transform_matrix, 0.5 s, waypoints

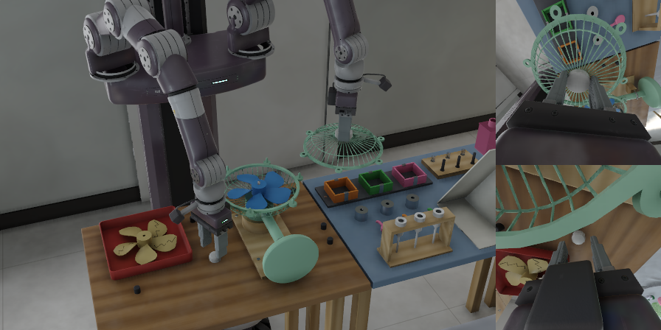R 488 -52 783, -1 0 -100, 91 42 -1, 46. L 384 329 967, -1 0 -100, 87 -49 0, 42. Base. Camera 1607 -294 1792, -79 24 -56, 30 95 -3
right matrix: -0.421 0.907 -0.009 0.488 0.907 0.421 -0.003 -0.052 0.001 -0.010 -1.000 0.783; gripper: 0.046
left matrix: 0.493 0.870 -0.006 0.384 0.870 -0.493 -0.005 0.329 -0.007 -0.003 -1.000 0.967; gripper: 0.042
base: 0.000 0.000 0.000

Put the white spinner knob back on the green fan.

right matrix: -0.421 0.907 -0.009 0.489 0.907 0.421 -0.003 -0.052 0.001 -0.009 -1.000 0.757
left matrix: 0.493 0.870 -0.007 0.384 0.870 -0.493 -0.005 0.329 -0.008 -0.003 -1.000 0.967; gripper: 0.032
